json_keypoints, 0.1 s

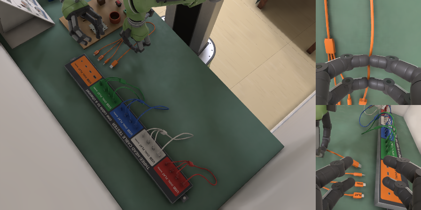R 522 -73 107, 24 87 -43, 95 -10 31, 43, tips 18 -29 147, 18 30 147, -18 30 146, -18 -30 146. L 418 35 35, 3 -4 -100, 6 100 -4, 0, tips 18 7 132, 18 -5 132, -18 -6 132, -18 7 132. Base. Camera 885 431 980, -32 -17 -93, -61 79 6
{"right": {"points": [494.1, -177.1, 158.6, 492.6, -69.3, 97.2, 552.2, -75.8, 116.7], "thumb": [18.4, -29.4, 146.6], "index": [18.4, 29.6, 146.8], "middle": [-18.4, 29.7, 146.3], "ring": [-18.4, -29.5, 146.5]}, "left": {"points": [414.9, 39.2, 155.1, 419.0, 44.7, 34.9, 417.7, 24.7, 35.6], "thumb": [18.0, 6.8, 132.2], "index": [18.4, -5.3, 132.0], "middle": [-18.4, -6.5, 132.2], "ring": [-18.4, 6.9, 132.1]}, "base": [0.0, 0.0, 0.000]}

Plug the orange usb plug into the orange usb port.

{"right": {"points": [497.5, -123.6, 156.9, 485.3, -15.6, 97.2, 544.2, -14.7, 120.2], "thumb": [18.4, -29.7, 146.6], "index": [18.4, 29.8, 146.8], "middle": [-18.4, 30.1, 146.3], "ring": [-18.4, -30.1, 147.0]}, "left": {"points": [403.7, 90.7, 185.3, 415.2, 85.0, 65.6, 415.9, 65.2, 68.3], "thumb": [18.0, -8.0, 120.4], "index": [18.4, 16.5, 114.3], "middle": [-18.4, 16.6, 114.4], "ring": [-18.4, -16.0, 115.2]}, "base": [-0.1, -0.2, 0.000]}
